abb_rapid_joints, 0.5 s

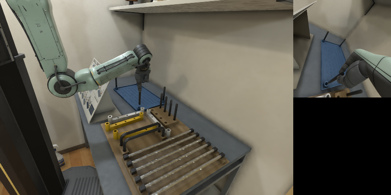R joints -15 0 113 36 -93 -57, 442 229 167, 2 6 -100, 18 98 6, 0, tips 20 41 148, 22 68 150, 8 54 76, -14 52 68. Torso joints 741. Base. Camera 365 -568 524, 13 88 -46, 99 -12 5
MoveAbsJ [-14.6,-0.1,113.4,35.7,-92.5,-56.7], vmax, fine, tool0;
g_MoveTo 0.2;
Set_thumb [19.6,41.4,148.4];
Set_index [21.7,67.5,150.4];
Set_middle [8.3,53.9,76.1];
Set_ring [-13.9,51.6,67.5];
Set_torso [741.3];
Set_base [0.0,0.0,0.0];

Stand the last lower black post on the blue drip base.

MoveAbsJ [-14.5,0.5,110.5,36.7,-92.7,-60.0], vmax, fine, tool0;
g_MoveTo 0.0;
Set_thumb [20.5,54.3,144.8];
Set_index [23.6,54.0,145.6];
Set_middle [8.2,53.0,76.6];
Set_ring [-13.9,50.7,68.0];
Set_base [0.1,0.0,0.0];
